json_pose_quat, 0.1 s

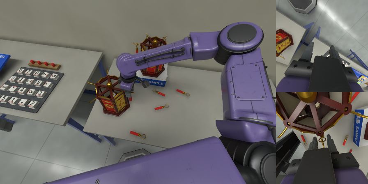R 452 -52 191, 2 1 -100, 86 -51 1, 33. L 330 420 323, 0 0 -100, 0 100 0, 56. Base. Head -14 57. Camera 118 -16 714, 52 -13 -84, -24 -97 0
{"right": {"position": [0.452, -0.052, 0.191], "rotation": [0.001, 0.868, 0.496, 0.010], "gripper": 0.033}, "left": {"position": [0.330, 0.420, 0.323], "rotation": [0.001, 0.000, 1.000, -0.001], "gripper": 0.056}, "base": [0.000, 0.000, 0.000], "head": [-0.240, 1.000]}

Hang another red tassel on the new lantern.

{"right": {"position": [0.453, -0.055, 0.216], "rotation": [-0.003, 0.869, 0.494, 0.016], "gripper": 0.042}, "head": [-0.238, 1.000]}
